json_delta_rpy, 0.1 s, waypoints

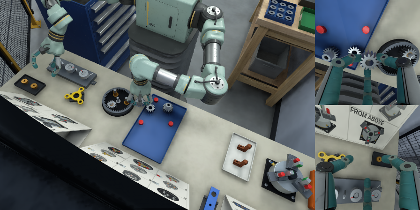R 524 -369 161, 56 -18 -81, -27 -96 3, 77, tips 0 -46 146, 40 23 146, -40 23 147. L 435 73 97, 0 0 -100, 82 -57 0, 36, tips 0 32 146, 20 -12 146, -21 -11 146. Base. Camera 886 322 896, -50 -18 -85, -44 89 7

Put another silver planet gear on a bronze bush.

{"right": {"position": {"x": -0.4, "y": 0.9, "z": 0.8}, "rotation": {"roll": 0.1, "pitch": -0.1, "yaw": 0.0}, "thumb": {"thumb_x": 0.0, "thumb_y": -0.3, "thumb_z": -0.3}, "index": {"index_x": 0.3, "index_y": 0.1, "index_z": 0.0}, "middle": {"middle_x": 0.2, "middle_y": 0.6, "middle_z": 0.1}}, "left": {"position": {"x": -7.3, "y": -29.8, "z": 0.0}, "rotation": {"roll": -0.3, "pitch": -0.2, "yaw": 2.2}, "grip": 0.15, "thumb": {"thumb_x": 0.0, "thumb_y": -18.2, "thumb_z": -6.6}, "index": {"index_x": -23.9, "index_y": 12.2, "index_z": -13.0}, "middle": {"middle_x": 23.9, "middle_y": 12.3, "middle_z": -13.0}}, "base": {"forward": 0.0, "left": -0.1, "turn_left": 0.0}}
